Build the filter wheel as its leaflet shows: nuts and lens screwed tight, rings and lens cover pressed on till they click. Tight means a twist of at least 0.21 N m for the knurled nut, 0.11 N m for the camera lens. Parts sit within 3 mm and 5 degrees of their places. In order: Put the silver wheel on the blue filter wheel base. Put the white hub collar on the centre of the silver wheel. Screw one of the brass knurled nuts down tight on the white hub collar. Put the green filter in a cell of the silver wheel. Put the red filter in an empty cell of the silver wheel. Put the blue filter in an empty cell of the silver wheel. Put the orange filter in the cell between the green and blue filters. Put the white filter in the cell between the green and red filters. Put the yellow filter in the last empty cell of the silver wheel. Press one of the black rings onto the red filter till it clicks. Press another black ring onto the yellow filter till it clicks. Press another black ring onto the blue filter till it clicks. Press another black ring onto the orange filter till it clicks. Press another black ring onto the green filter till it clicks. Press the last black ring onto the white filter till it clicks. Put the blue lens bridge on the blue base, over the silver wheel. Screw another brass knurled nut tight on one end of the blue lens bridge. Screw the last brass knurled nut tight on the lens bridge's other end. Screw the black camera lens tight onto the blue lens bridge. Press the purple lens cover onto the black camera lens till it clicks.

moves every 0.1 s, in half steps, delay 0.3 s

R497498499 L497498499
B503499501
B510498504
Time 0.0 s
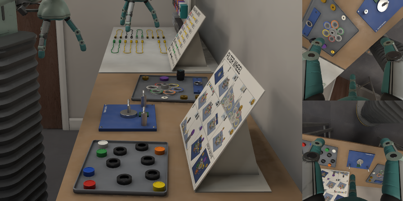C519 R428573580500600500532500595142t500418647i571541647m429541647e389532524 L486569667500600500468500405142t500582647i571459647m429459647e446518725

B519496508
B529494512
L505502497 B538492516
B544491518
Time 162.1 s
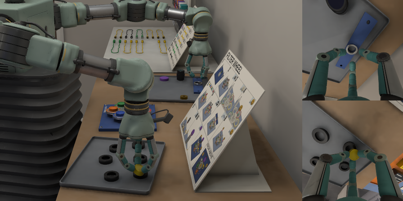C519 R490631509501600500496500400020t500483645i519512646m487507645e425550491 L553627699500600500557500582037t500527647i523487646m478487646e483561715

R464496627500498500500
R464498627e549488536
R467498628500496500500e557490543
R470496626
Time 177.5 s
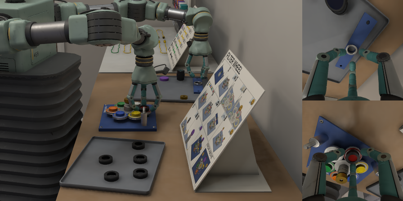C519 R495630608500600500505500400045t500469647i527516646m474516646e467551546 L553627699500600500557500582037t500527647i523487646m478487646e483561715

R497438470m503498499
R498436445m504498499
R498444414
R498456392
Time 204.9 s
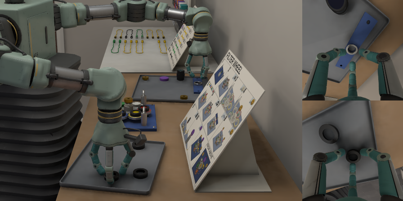C519 R476637502500600500413500450040t500472647i524514646m476514646e410559484 L553627699500600500557500582037t500527647i523487646m478487646e483561715

Rt500503499i496497499m504498499
R496488502t500508497i490493496m510494496
R495480504t500513494i484490492m515491492
R493472517t500513494i484491492m516491492
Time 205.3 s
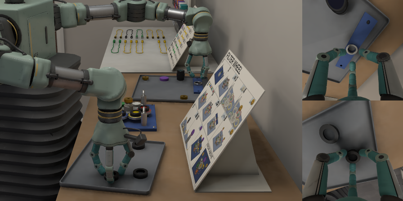C519 R476637502500600500413500450036t500475647i523514647m477513647e410559484 L553627699500600500557500582037t500527647i523487646m478487646e483561715

R489470537m515492493
R482474564
R476482587
R471490610
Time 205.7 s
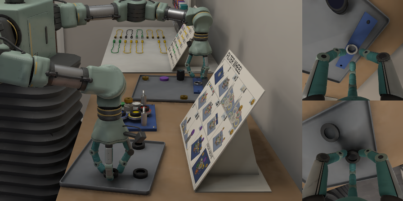C519 R475635503500600500413500450033t500476646i521513646m478512646e409558484 L553627699500600500557500582037t500527647i523487646m478487646e483561715

R468494620
R467496628
R466496630
R467496632
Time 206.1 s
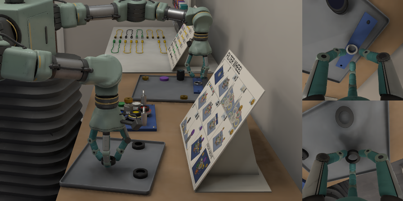C519 R471632520500600499413500450033t500476646i521513646m478512646e412557485 L553627699500600500557500582037t500527647i523487646m478487646e483561715

R467498632
R468498631e587500551
R471498632
R473496631
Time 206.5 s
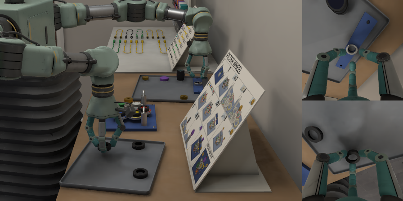C519 R467632542500600499413500450033t500476646i521513646m478512646e422557489 L553627699500600500557500582037t500527647i523487646m478487646e483561715

R477494631
R481482630
R485470628
R491462627
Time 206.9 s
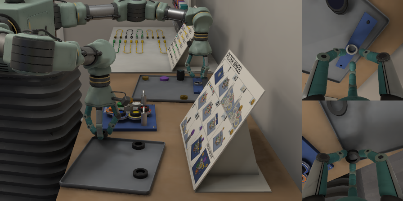C519 R463632564500600499413500450033t500476646i521513646m478512646e438557500 L553627699500600500557500582037t500527647i523487646m478487646e483561715

R497462626
R507472623
R513482618
R521490601
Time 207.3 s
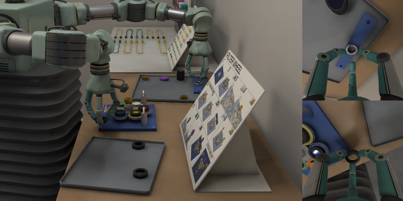C519 R461627582500600499413500450033t500476646i521513646m478512646e454556517 L553627699500600500557500582037t500527647i523487646m478487646e483561715

R525490583
R525490559
R522492540i486490493
R513494522
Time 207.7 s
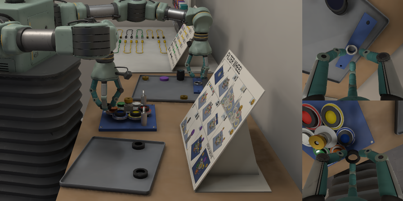C519 R465625601500600499413500450033t500476646i521513646m478512646e464556534 L553628700500600500557500582037t500527647i523487646m478487646e483561715

R507496510502500499500
hold
hold
hold
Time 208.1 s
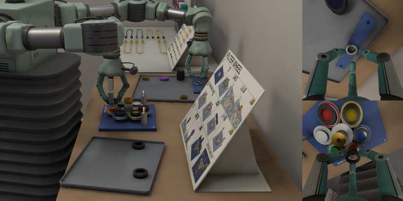C519 R468624608500600499413500450033t500476646i521513646m478512646e466555539 L553627699500600500557500582037t500527647i523487646m478487646e483561715

hold
hold
R496498497
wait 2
R499508494
R497516490
R497522490
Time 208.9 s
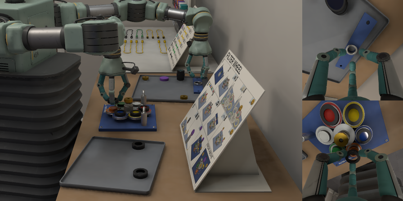C519 R469624608500600500413500450033t500476646i521513646m478512646e466556539 L553627699500600500557500582037t500527647i523487646m478487646e483561715

R497522495
R498522496
R497520499
R497518499
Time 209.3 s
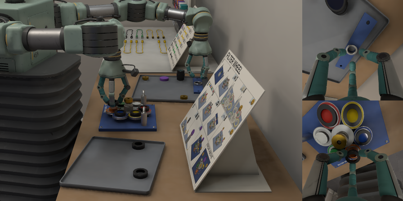C519 R469626607500600500413500450033t500476646i521512646m478512646e465558538 L553627699500600500557500582037t500527647i523487646m478487646e483561715

R497516499
hold
hold
hold
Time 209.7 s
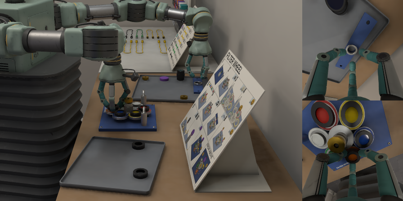C519 R469630607500600500413500450033t500476646i521512646m478512646e466560538 L553627699500600500557500582037t500527647i523487646m478487646e483561715

hold
R496508497t500511496i485491492m515492493
R496510497
hold
hold
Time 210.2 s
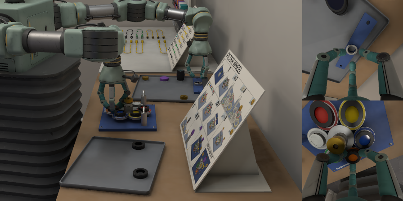C519 R469630607501600500413501450033t500477645i521513646m478513646e466560538 L553627699500600500557500582037t500527647i523487646m478487646e483561715

R499498498500500500500
hold
hold
hold
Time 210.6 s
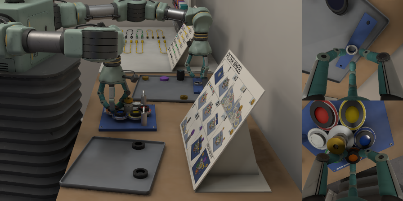C519 R469630608501600500413501450033t500477645i521513646m478513646e466560538 L553627699500600500557500582037t500527647i523487646m478487646e483561715

R497498499
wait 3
Rt500510496i486491493
Rt500505498i493496497m507496497
Rt500499500i500500501m500500501
Rt500498500i501501500m499501500
Rt500497500i502501500m498501500
Rt500497500i503501500m497502500
Ri502501500
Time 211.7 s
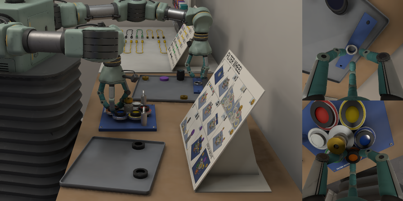C519 R469630608501600500413501450037t500475646i523514646m477514646e466560538 L553627699500600500557500582037t500527647i523487646m478487646e483561715

Ri502501500m499501500
hold
R496496497
R496490497t500498500i499500500
R496476495499500503500
R497454495499498503500t500498500i500499500m499500500
R500432487i501500500
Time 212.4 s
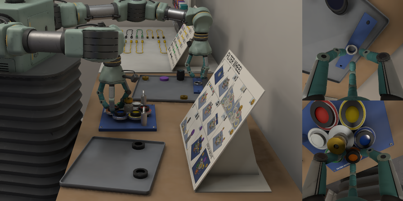C519 R469630607501600500413501450042t500472646i525516646m475515646e466560538 L553627699500600500557500582037t500527647i523487646m478487646e483561715

R505414473500496500500t500498501i502500501
R511412446500494500500
R520416417m499500501
R524434390500494500500
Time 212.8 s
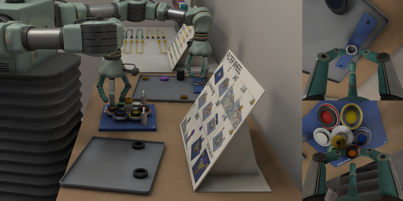C519 R469621606500600500414500449043t500470646i525515646m474515646e464553536 L553628699500600500557500582037t500527647i523487646m478487646e483561715

R530452374500494500500
R531472367500492500500
R534486365500492500500
R533498363500492500500
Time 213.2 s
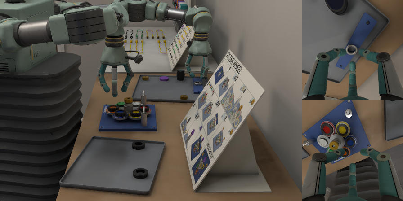C519 R473609590500600500416500446046t500469647i526516647m473516647e455545522 L553627699500600500557500582037t500527647i523487646m478487646e483561715

R533506363500492500500
R533512363
R532518364497494499500
R532522366497494499500
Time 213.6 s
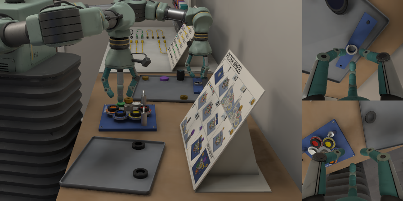C519 R479609565500600501419500442046t500469647i527516647m473516647e443544507 L553627699500600500557500582037t500527647i523487646m478487646e483561715

R532526366499492498500
R532530366499492498500
R532534366500492500500
R532536369500492500500
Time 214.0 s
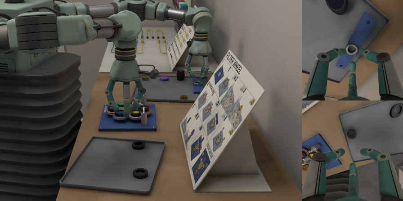C519 R484612545500600500420500439046t500469647i527516647m473516647e433546497 L553627699500600500557500582037t500527647i523487646m478487646e483561715

R532540371500492500500
R530540379497494499500
R526540389497494499500
R521536412
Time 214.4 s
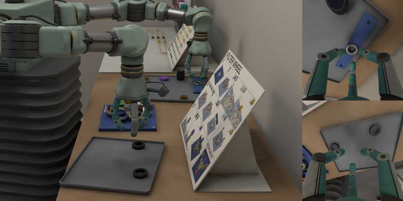C519 R490618523500600501423500436046t500469647i527515647m473516647e426550492 L553627699500600500557500582037t500527647i523487646m478487646e483561715

R515532435499496498500
R508522461
R502512481
hold
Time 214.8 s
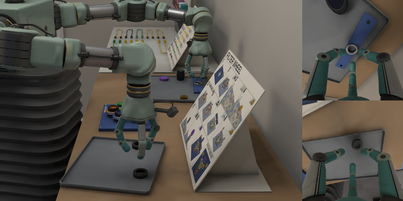C519 R494626506500600501425500433046t500469647i527515647m473516647e426554491 L553627699500600500557500582037t500527647i523487646m478487646e483561715

hold
hold
hold
hold
R499496503
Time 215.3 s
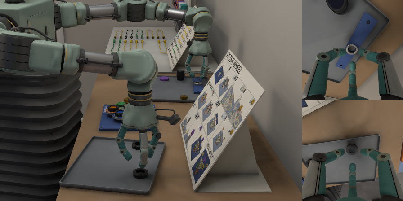C519 R494627505500600500426500433046t500469647i527515647m473516647e425555491 L553627699500600500557500582037t500527647i523487646m478487646e483561715

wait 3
R497516504
R498534505
R495544504
R496540502
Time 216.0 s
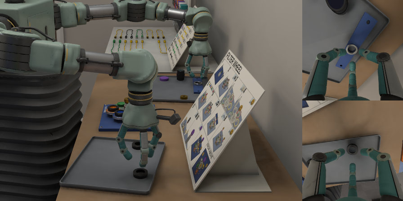C519 R495627505500600500426500433046t500469647i527515647m473516647e426555491 L553627699500600500557500582037t500527647i523487646m478487646e483561715

R498532501
R498526501
R498518501
R496512502
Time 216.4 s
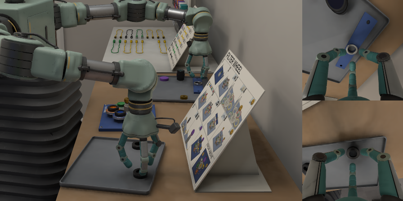C519 R494634505500600500426500433046t500469647i527516647m473516647e426559491 L553627699500600500557500582037t500527647i523487646m478487646e483561715

R498506501
hold
hold
Rt500504500i496497500m505497500
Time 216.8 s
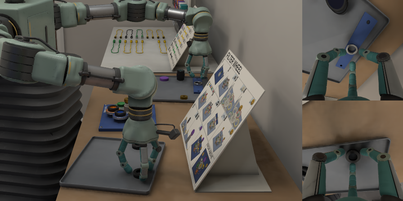C519 R494637505500600500426500433046t500469647i526516647m473516647e427560491 L553627699500600500557500582037t500527647i523487646m478487646e483561715

Rt500505500i495497500
Rt500505500m505497500
Rt500505500i495497500m505497500
Rt500505500i495497500m505497500
Rt500503499i495497498m505497498
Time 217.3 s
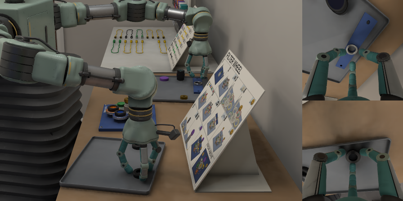C519 R494637505500600500426500433038t500473647i523514647m477514647e427560492 L553627699500600500557500582037t500527647i523487646m478487646e483561715

Rt500507497i489494495m511494495
Rt500512494i483490491m517490491
Rt500513494
hold
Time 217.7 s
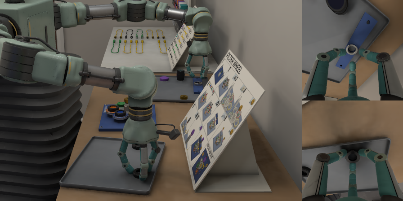C519 R494637505500600500426500433035t500475647i522513647m478513647e427560492 L553627699500600500557500582037t500527647i523487646m478487646e483561715

Rt500512495
hold
R496496500
R496488500
